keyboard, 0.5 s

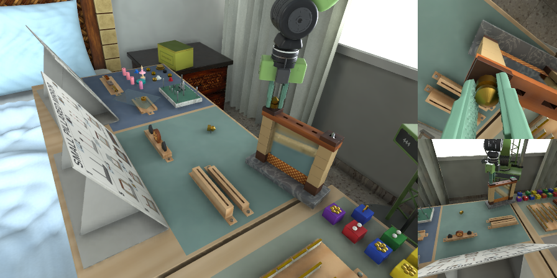R 199 374 675, 0 100 0, 99 0 -13, 22. Base. Camera 585, 3 59 81, 100 -4 0

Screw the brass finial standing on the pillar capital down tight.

> k1 e44 x3
